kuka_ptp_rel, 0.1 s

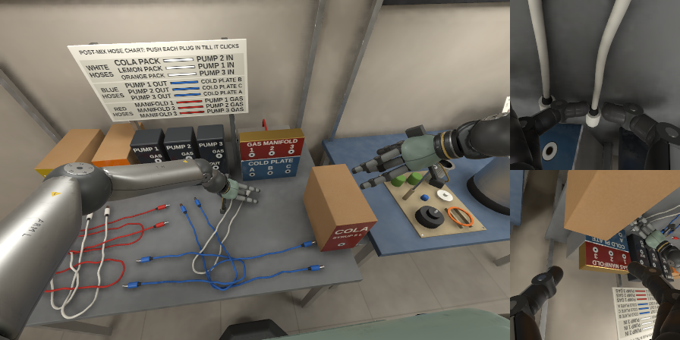R joints 95 99 -87 123 -56 10 -6, 490 -392 331, 54 38 -75, -58 82 0, 75, tips 0 -47 145, 23 102 129, 0 46 146, -23 102 129. L joints 75 13 -115 67 -33 -13 34, 661 8 3, 38 -25 -89, 35 93 -12, 12, tips 0 16 128, 23 -100 131, 0 -14 130, -23 -103 129. Torso joints 814. Base. Camera 132 -12 739, 66 -8 -74, -13 -99 0

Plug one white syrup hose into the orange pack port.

R: GRIP(74.8)
L: PTP_REL {A1 -0.02, A2 0.12, A3 -0.02, A4 0.12, A5 0.05, A6 -0.04, A7 -0.03}
L: GRIP(15.7)
L: SET_thumb({thumb_x 0.0, thumb_y 1.2, thumb_z 2.0})
